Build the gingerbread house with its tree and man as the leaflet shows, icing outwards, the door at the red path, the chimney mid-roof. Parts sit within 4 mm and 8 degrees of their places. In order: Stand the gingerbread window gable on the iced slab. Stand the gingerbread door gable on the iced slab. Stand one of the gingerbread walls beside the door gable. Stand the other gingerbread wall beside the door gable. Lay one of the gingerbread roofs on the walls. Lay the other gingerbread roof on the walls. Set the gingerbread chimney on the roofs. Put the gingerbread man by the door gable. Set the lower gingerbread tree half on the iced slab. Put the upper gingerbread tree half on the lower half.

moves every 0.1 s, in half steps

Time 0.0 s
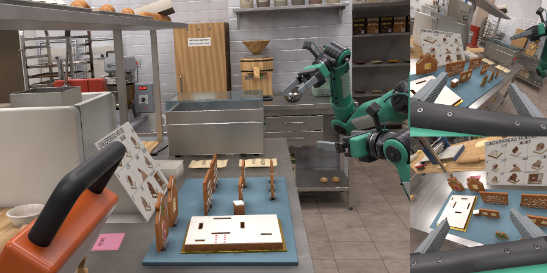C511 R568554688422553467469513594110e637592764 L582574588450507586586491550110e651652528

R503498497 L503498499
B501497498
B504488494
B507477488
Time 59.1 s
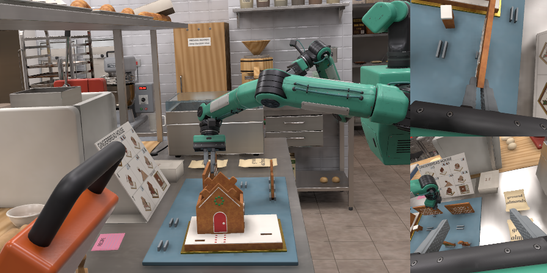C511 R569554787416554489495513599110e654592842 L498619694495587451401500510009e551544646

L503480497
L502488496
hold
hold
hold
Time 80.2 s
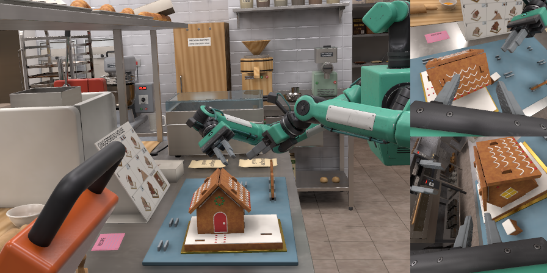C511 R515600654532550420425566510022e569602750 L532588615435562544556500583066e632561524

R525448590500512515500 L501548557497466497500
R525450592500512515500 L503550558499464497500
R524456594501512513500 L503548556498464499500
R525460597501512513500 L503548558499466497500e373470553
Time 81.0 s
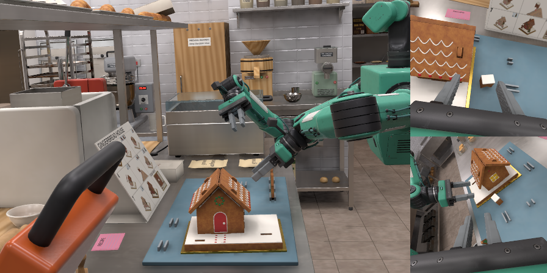C511 R525582696503556417416546528022e581606789 L532611640425566505507500600066e581552548

R527478602504512515500e544504572 L490558552501466498500
R525480601504512515500 L479558547501470498500e417530599
R524484603504514515500 L464548526499482497500
R527484602504514515500 L459536504498492499500
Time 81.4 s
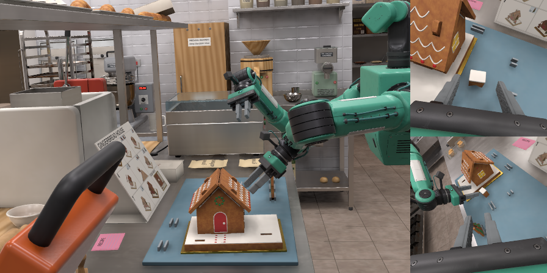C511 R530578719487558420415535539022e593606806 L526624649427567489486501599066e564558567

R528484598506512516500 L472530494500498500500
R528484600506512516500 L489524495
R525486601506514516500 L496514498
R524486603507514514500e572492554 L500504500
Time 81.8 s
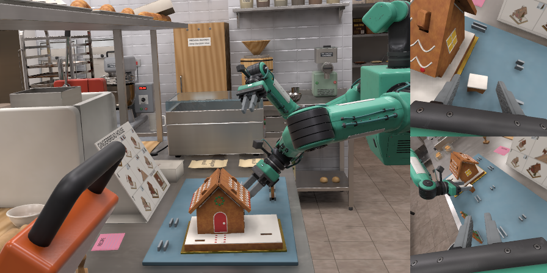C511 R536575742472559425416522549022e609604822 L522629649427567488485501599066e563561568

R526486604507514514500
R525486601507514514500
R525484601509514515500
R527482597509512515500
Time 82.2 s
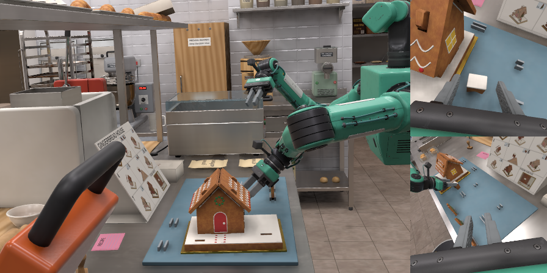C511 R541572765457559432420510559022e628600833 L522630649427567488485501599066e563561568

R523484585508510512500
R517488569505510509500e549490518
R511490549504508506500e531496509
R508490532503506503500
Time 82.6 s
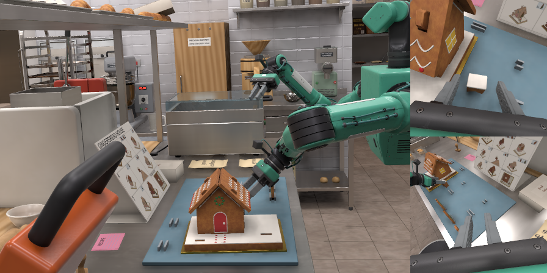C511 R545569781448558438424501565022e640598838 L522629649427567488485501599066e563561568

R506494516
R504496502502500501500
hold
hold
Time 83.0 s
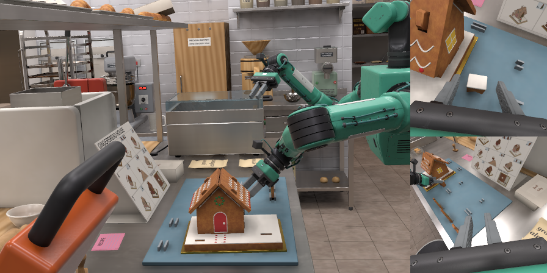C511 R546568784447559439425500566022e642597839 L522629649427567488485501599066e563561568

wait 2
R504498495 L503498497
L502500495
R502498495
hold
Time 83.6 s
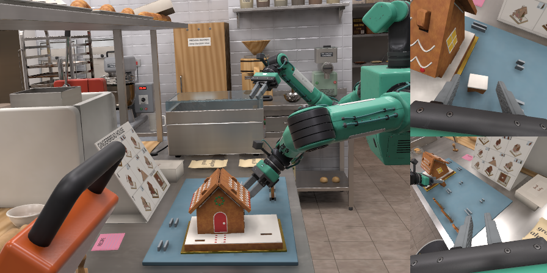C511 R546568783447559439425500566022e642597839 L522630649427567488485501599066e563561567

hold
hold
L496508498
L493520497
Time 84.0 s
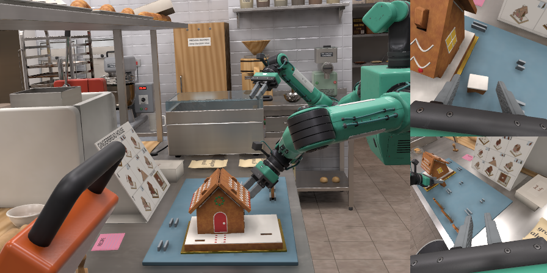C511 R546568783447559439425500566022e642597839 L521631648427567488485501599066e563562567

L491526496e496510509
L490528498e496508505
L490526498
L493524497
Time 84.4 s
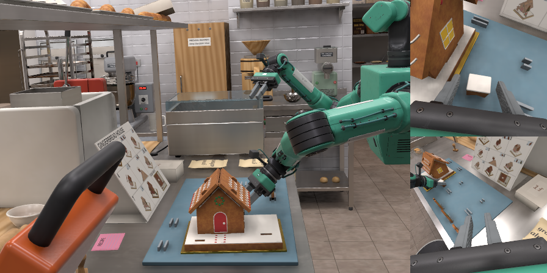C511 R546568783447559439425500566022e642597839 L519637648427567488485501599066e563564568

L495516498
L498510499
hold
hold
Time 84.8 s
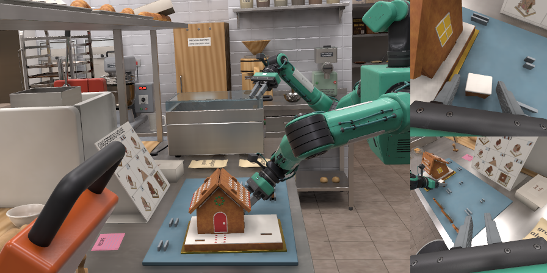C511 R546568783447559439425500566022e642597839 L518640648427567488485501599066e562566569

L502498496502500501460
L502498496502500501460
L501498498500500500460
L501498498500500500463
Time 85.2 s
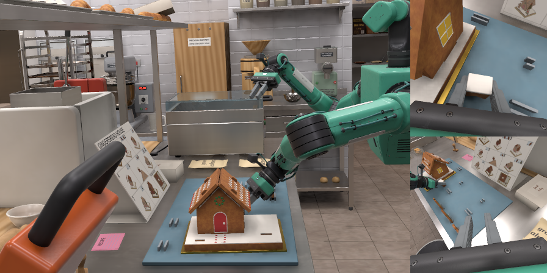C511 R546568783447559439425500566022e642597839 L518640648427567489485500599037e563566569

hold
L503494499
L503490499
L503482499
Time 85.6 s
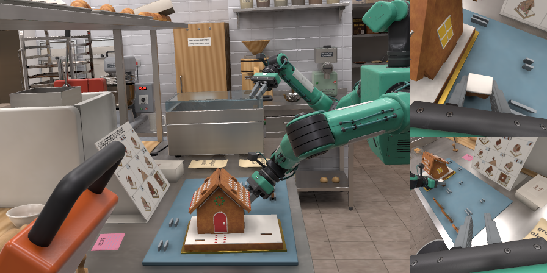C511 R546568783447559439425500566022e642597839 L518638648427567489485500599037e563566568

L503476499
L501472498
L501470498e498478499
L502474496
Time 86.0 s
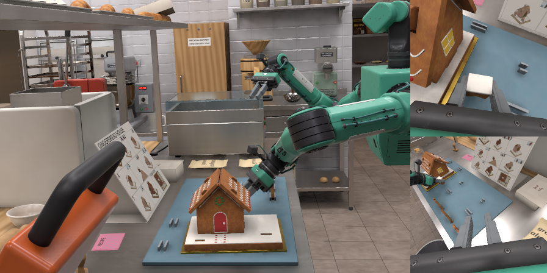C511 R546569783447559439425500566022e642597839 L518632648427567489485500599037e563562568

R503498499 L503480499
L503488499
hold
hold
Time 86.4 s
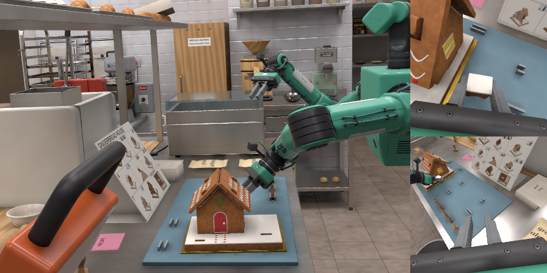C511 R546568783447559439425500566022e641597839 L518630648427567489485500599037e563561567

L515490500
L532478501
L541458501500498500500
L542438499500496500500
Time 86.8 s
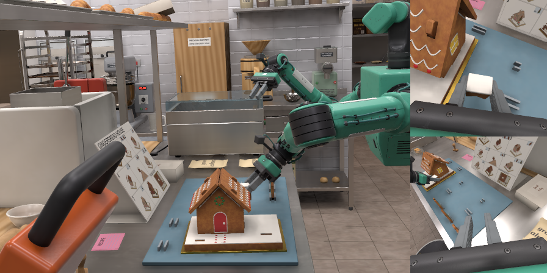C511 R546568783447559439425500566022e641597839 L525624649427567488484500599037e564559567

L530418496500492500500e503456499
L515406491500490500500e505444502
L501400487500486500500e508444497
L493402482500482500500e509452500
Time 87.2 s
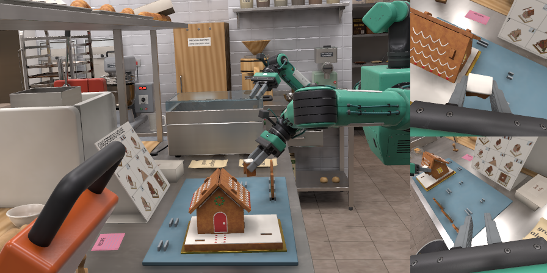C511 R546568783447559439425500566022e642597839 L527603647428567482475500597037e565548566

L484414471499474502500e505458502
L481432465499468502500
L479452464500466500500
L480472462500464500500e497470516
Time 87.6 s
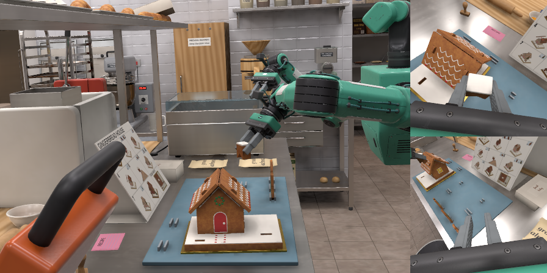C511 R546568783447559439425500566022e642597839 L523590640435568465453500588037e566541566

L478482462500464500500e498462519
L480488462500464500500e498466519
L481496463500464500500e497468521
L481498463500466500500e497468521
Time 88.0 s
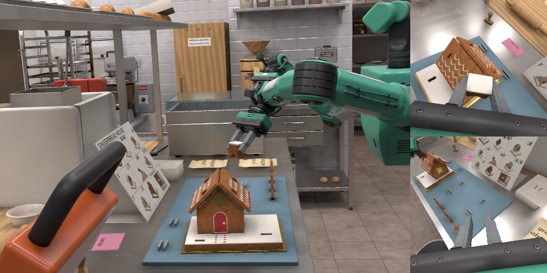C511 R546568783447559439425500566022e642597839 L517588632447567449430500572037e566533570

L481498463500466500500e497470521
L483498464500464500500e497472523
L483498464500464500500e496474524
L483498464500466500500e498472525
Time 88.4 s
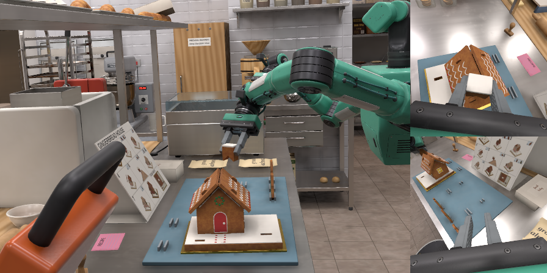C511 R546568783447559439425500566022e642597839 L513588624463567436413500550037e566527575

L483498464500466500500e496478524
L482496466499464502500e493490521
L483498464499464502500e490502517
L484500467500466500500e492498518
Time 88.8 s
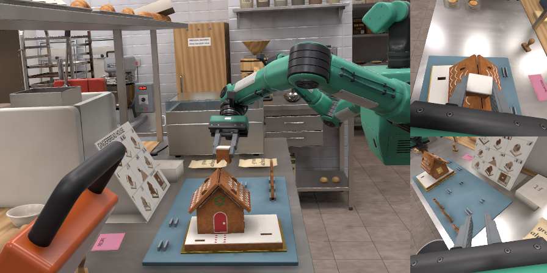C511 R546569783447559439425500566022e642597839 L509588617482567428403500525037e565524579

L487500470500470500500e492490523
L489500475500474500500e492496518
L493510482500480500500e490510513
L495524487500488500500e488518508
